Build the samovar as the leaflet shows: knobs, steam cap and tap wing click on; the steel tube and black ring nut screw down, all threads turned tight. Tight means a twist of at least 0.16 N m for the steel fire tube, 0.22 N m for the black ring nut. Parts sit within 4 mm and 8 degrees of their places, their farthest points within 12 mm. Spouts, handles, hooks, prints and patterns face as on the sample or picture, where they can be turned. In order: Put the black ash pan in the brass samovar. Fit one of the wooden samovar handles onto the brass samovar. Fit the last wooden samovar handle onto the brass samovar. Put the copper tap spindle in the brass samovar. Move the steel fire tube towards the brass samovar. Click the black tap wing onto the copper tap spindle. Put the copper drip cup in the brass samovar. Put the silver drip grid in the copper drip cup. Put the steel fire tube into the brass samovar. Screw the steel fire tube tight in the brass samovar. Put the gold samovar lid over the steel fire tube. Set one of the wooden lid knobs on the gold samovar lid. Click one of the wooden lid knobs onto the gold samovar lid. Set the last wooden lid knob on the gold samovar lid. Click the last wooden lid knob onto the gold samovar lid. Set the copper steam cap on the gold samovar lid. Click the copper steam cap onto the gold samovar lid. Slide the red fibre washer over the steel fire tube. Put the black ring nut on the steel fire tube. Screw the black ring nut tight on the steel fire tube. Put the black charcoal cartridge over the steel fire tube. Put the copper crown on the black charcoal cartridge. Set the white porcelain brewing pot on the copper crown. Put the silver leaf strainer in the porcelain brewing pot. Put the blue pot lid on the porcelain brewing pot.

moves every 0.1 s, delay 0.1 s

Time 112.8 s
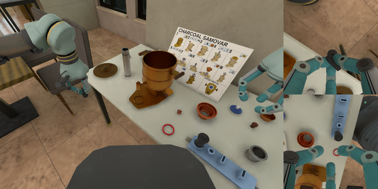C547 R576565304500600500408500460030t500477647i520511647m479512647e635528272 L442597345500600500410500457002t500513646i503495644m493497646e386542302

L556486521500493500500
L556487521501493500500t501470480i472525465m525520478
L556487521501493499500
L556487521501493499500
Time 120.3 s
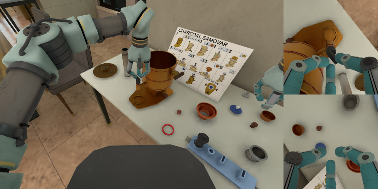C547 R613589323525597500405524519019t500482647i515509647m485509647e639540266 L496593366495600502415497447014t500519645i508491644m488493645e442538323

R542527521508520491500 L488485490500503500500m496498501
R542527521508519491500 L486486488500504499500i504500500
R541528521508519491500 L483488484499505499500i502500500
R541528521509519491500 L479488481499506500500
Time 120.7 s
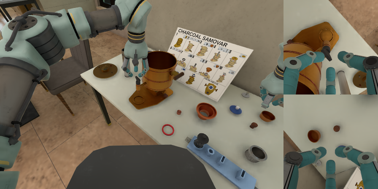C547 R629600331535594501416531545019t500482647i515509647m485509647e639544267 L493588363495600502413497450029t500523646i518489646m481489647e437534322

R540528522510519491500 L473487476499507500500
R540529521510518491500 L468486472499508500500
R535531518510516492500 L462485467499509499500
R530531515509514493500 L458484463499510499500
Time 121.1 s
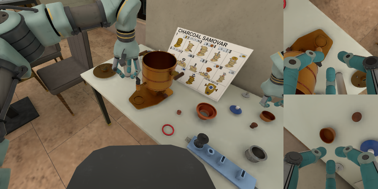C547 R645611339545589501433533567019t500482647i515509647m485509647e638549272 L484584356496600502409497458029t500523646i519489646m480489647e425531320

R520529511507510495500 L454484460499511499500
R513525506504507496500 L453484458499512500500
R505518503 L452484458499512500500
R502511500 L452485457499512500500
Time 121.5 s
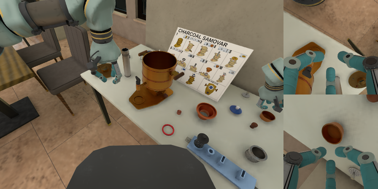C547 R654622344551586501445532578019t500482647i515509647m485509647e636554276 L470579344497600502405498469029t500523646i519489646m480489647e406528312

R499505499501500500500 L451485457498512499500
L451486457498512499500
L451485458499512499500
L451486458499512500500
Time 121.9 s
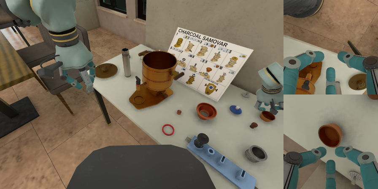C547 R655626345552585501447531579019t500482647i515509647m485509647e636556277 L451573327498600501401498486029t500523646i519489646m480489647e388526299

L452486458499512500500
L453487458499512500500
L457487461499511499500
L462489466499509499500
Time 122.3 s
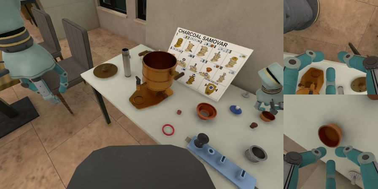C547 R655626345552585501447531579019t500482647i515509647m485509647e636556277 L434569312499600501400499501029t500523646i519489646m480489647e373526281

L472492475499507500500
L482495484
L491497492
hold
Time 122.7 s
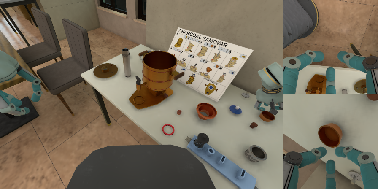C547 R655626345552585501447531579019t500482647i515509647m485509647e636556277 L423566302500600500401500511029t500523646i519489646m480489647e365528268

hold
L500499499500501500500
hold
hold
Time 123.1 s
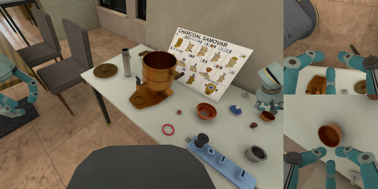C547 R655626345552585501447531579019t500482647i515509647m485509647e636556277 L422565301500600500401500511029t500523646i519489646m480489647e365528267

R500502499
R500507499
R500514499
R500519500e496506507
